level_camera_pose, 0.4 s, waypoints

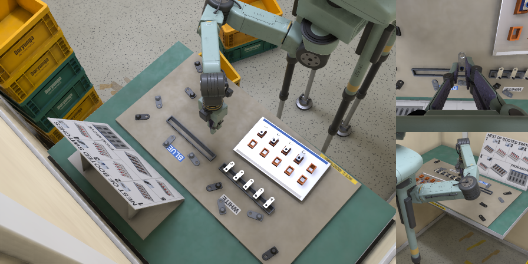R -50 1279 646, -4 100 -3, 71 1 -70, 14. Base. Camera 1376, -7 90 44, 100 8 0
R487820412496600497571501430014 B500500500

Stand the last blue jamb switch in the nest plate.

R525819395498600499573501432008
